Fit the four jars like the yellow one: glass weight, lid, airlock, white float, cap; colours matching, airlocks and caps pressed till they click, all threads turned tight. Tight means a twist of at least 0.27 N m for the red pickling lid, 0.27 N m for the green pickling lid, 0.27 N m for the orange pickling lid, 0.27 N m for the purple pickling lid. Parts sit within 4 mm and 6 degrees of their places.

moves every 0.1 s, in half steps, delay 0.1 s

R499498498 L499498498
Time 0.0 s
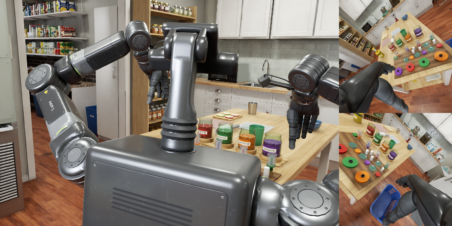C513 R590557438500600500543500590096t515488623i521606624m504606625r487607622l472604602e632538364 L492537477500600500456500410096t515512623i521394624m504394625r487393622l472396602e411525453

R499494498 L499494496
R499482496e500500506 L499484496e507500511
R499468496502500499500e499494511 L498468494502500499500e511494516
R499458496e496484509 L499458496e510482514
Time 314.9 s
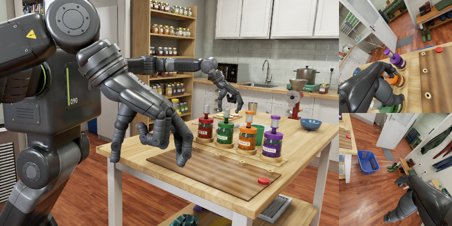C513 R492540353500600500600500501090t515494624i524600625m506600625r490541566l479539560e398519331 L566565562499600500401499514056t515489624i524418625m506418625r490460566l478461559e467516595

L410580543500480500500
L414580542500480500500
L416580541500480500500
L414582542500480500500
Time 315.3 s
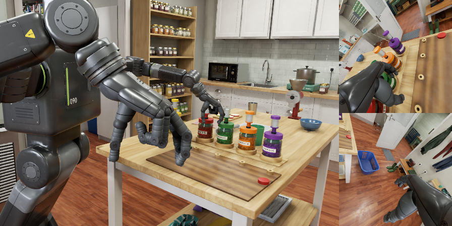C513 R492540354500600500600500501090t515494624i524600625m506600625r490541566l479539560e398519331 L548582571500600500400500499056t515489624i524418625m506418625r490460566l478461559e450517600

L416578541498480501500
L423572537498482501500e449498510
L434564532500484500500e460502507
L456552520500490500500e480502503
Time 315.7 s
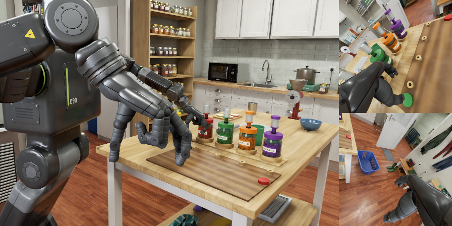C513 R492540354500600500600500501090t515494624i524600625m506600625r490541566l479539560e398520331 L533596578500600500401500487056t515489624i524418625m506418625r490460566l478461559e441516602

L476540511501494502500e497500503
L493524504e504500501
L500508500e504502501
Le500500500
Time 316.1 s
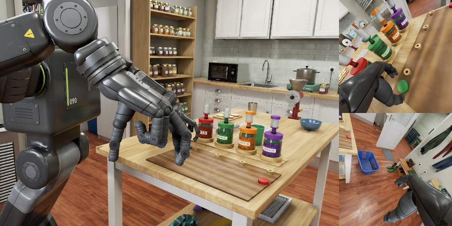C513 R491540354500600500600500501090t515494624i524600625m506600625r490541566l479539560e398519331 L526605581500600500402500482056t515489624i524418625m506418625r490460566l478461559e439517602

hold
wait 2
L502498499
L504498499
hold
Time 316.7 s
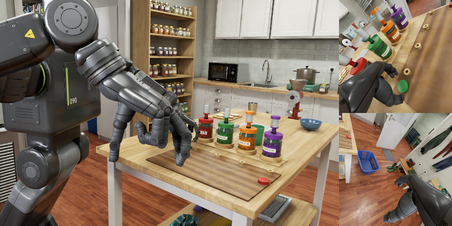C513 R492540354500600500600500501090t515494624i524600625m506600625r490541566l479539560e398519331 L526605581500600500402500482056t515489624i524418625m506418625r490460566l478461559e439517602

L502500499
hold
hold
L501512498
L501524496
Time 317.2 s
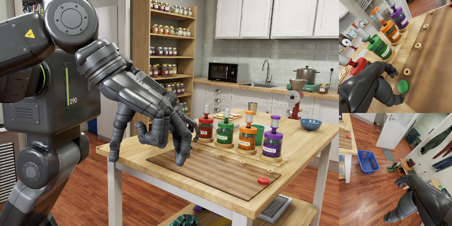C513 R492540354500600500600500501090t515494624i524600625m506600625r490541566l479539560e398519331 L526605582500600500402500482056t515489624i524418625m506418625r490460566l478461559e439517602

L501532496
L501532498
L500526500
L500516500
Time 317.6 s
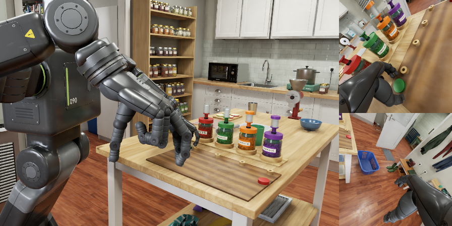C513 R492540354500600500600500501090t515494624i524600625m506600625r490541566l479539560e398519331 L527612581500600500402500482056t515489624i524418625m506418625r490460566l478461559e443518602

L500506500
hold
hold
Lt500495500i500505500m500505500
hold
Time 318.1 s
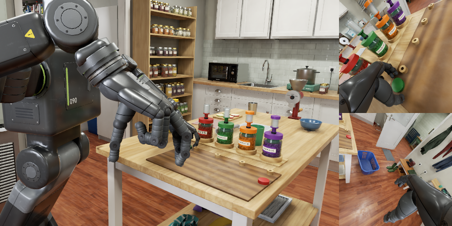C513 R492540354500600500600500501090t515494624i524600625m506600625r490541566l479539560e398519331 L526613581500600500402500482056t515489624i524418625m506418625r490460566l478461559e444518602

Lt500495500i500505500m500505500
Lt500496500i500505500m500505500
Lt500496500i500505500m500505500
Lt500496500i500505500m500505500
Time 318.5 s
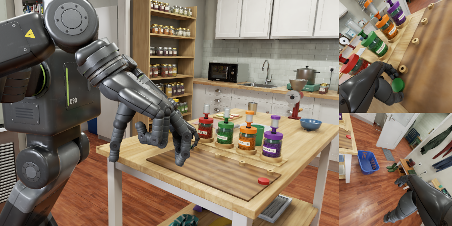C513 R492540354500600500600500501090t515494624i524600625m506600625r490541566l479539560e398519331 L526613581500600500402500482041t515482624i524426625m506426625r490460566l478461559e444518602

Lt500496500i500505500m500505500
Lt500496500i500505500m500505500
Lt500501500i500502500m501500500
Lt500494499i499502499m500502499
Lt501488498i499504499m500504498r500500497l501500498
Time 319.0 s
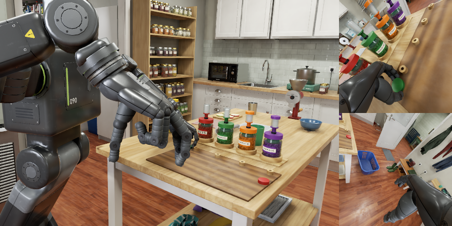C513 R492540354500600500600500501090t515494624i524600625m506600625r490541566l479539560e398519331 L526613581500600500402500482038t515482625i524430626m506429626r490460566l478461559e444518602

Lt501483497i499506499m500507498
Lt501485497i499506499r500500497l501499497
Lt501485497i499508498m500508498r500500497
Lr500500497l500500498
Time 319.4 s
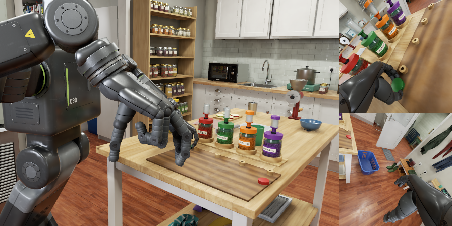C513 R492540354500600500600500501090t515494624i524600625m506600625r490541566l479539560e398519331 L526613581500600500402500482035t515479624i524429625m506429625r490460563l479461557e444518602

Lr500500497l500500498
hold
L500482500t501490498i499505499m500506498r500499497l500499498
L500452500l500499498
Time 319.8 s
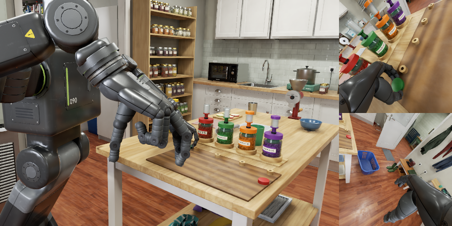C513 R492540354500600500600500501090t515494624i524600625m506600625r490541566l479539560e398519331 L526613581500600500402500482035t515480624i524430625m506429625r490460560l479460554e444518602

L504418499r500499498l500499498
L508390500r499499498l500499498e452492505
L526378505500502500500e465498501
L549382512t501487498r500499499
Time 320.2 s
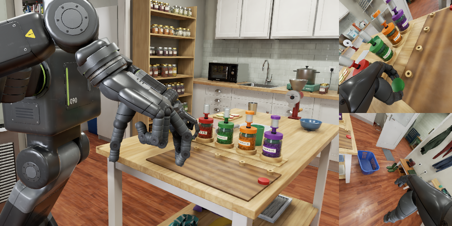C513 R492540354500600500600500501090t515494624i524600625m506600625r490541566l479539560e398519331 L527598581500600500402500482035t515480624i524430625m506429625r490459557l478459552e437516603

L571394518500504500500t501486497i499506499m499507498r500498499
L589410522
L600418527500504500500
L604422526
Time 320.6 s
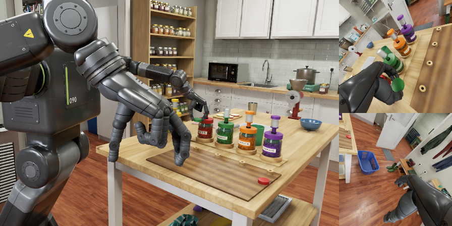C513 R491540354500600500600500501090t515494624i524600625m506600625r490541566l479539560e398519331 L540576585500600500401500484035t515480624i524430625m506429625r490457556l478458551e441516602

L602422526500504500500t501485497i499507498
L602422526
L598432525502502499500t500485497
L587458522502502499500
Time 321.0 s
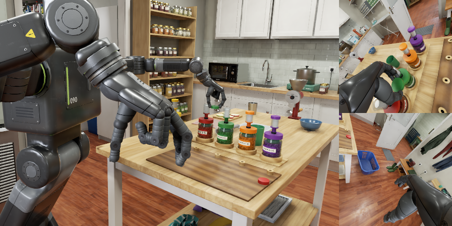C513 R492540354500600500600500501090t515494624i524600625m506600625r490541566l479539560e398519331 L562560591500600499401499486035t515480624i523430625m505429625r490457556l478458551e460516597

L565488518502502499500
L532520510
L510530506
hold
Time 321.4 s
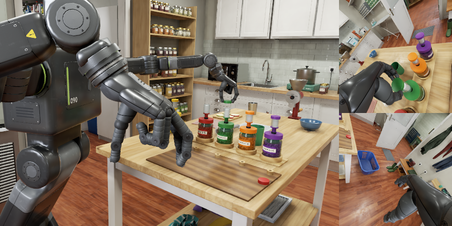C513 R492540354500600500600500501090t515494624i524600625m506600625r490541566l479539560e398519331 L576558594499600500401499488035t515480624i523430625m505429625r490457556l478458551e474516590

hold
L498498499
hold
hold
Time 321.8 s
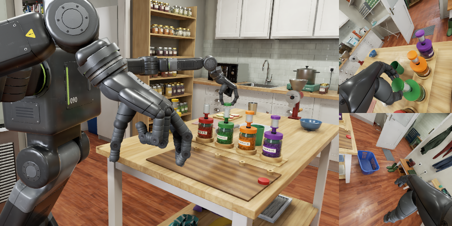C513 R492540354500600500600500501090t515494624i524600625m506600625r490541566l479539560e398519331 L576559594500600500401500488035t515480624i523430625m505429625r490457556l478458551e474516591

hold
hold
L496498499
hold
hold
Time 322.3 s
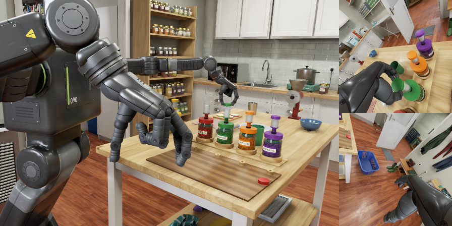C513 R492540354500600500600500501090t515494624i524600625m506600625r490541566l479539560e398519331 L575560594500600500401500488035t515480624i523430625m505429625r490457556l478458551e473516591

hold
L499504498
L501512498501500498500
L501518498
L499518498
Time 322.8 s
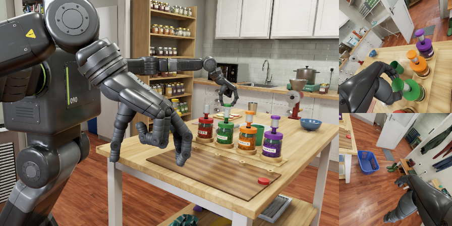C513 R492540354500600500600500501090t515494624i524600625m506600625r490541566l479539560e398519331 L575561594500600500401500488035t515480624i523430625m505429625r490457556l478458551e473516591

L498514499
L498508501
L498504501
hold
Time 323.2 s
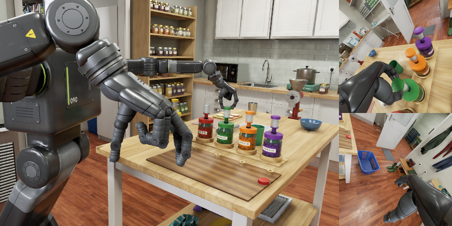C513 R492540354500600500600500501090t515494624i524600625m506600625r490541566l479539560e398519331 L575564594501600501401501488035t515480624i523430625m505429625r490457556l478458551e473517591

L499498498
hold
Lt500481496i500509498m500510497
Lt502469490i499515496m500516494r500500501
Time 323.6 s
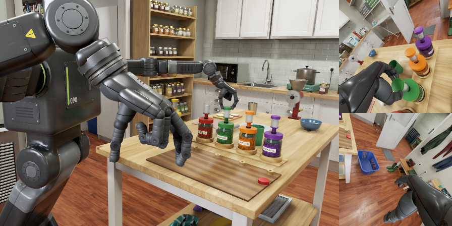C513 R492540354500600500600500501090t515494624i524600625m506600625r490541566l479539560e398519331 L576565594501600501401501488035t515480624i524430625m505429625r490457556l478458551e473517591

L499500498t504459485i498520494m500520492
L499504498t505459484m500521491
L498506501i497520494r500500499
L498510501
